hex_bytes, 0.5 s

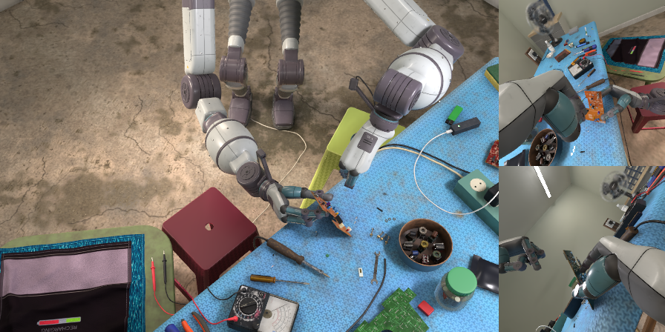R 195 1342 791, 95 -24 -20, -26 -23 -94, 24, tips 21 25 157, 23 86 157, 7 53 138. L 245 1214 808, -4 99 12, 48 -8 87, 0, tips 29 -54 100, 26 -60 154, 8 -55 93. Camera 1397, 0 83 56, 100 0 0

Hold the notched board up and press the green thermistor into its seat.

800800801800800800CCA8008008008008008008008008008F67D07F0869517B66FFF800800800800800800800800800
